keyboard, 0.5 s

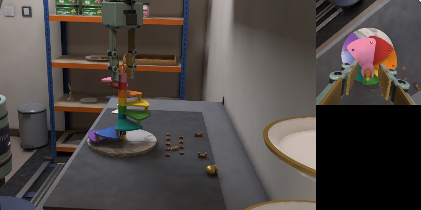R -117 239 1214, 0 100 0, 74 0 67, 50. Base. Camera 1293, 1 28 96, 100 -3 0

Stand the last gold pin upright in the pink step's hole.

> d49 f5 s31 q10 x3
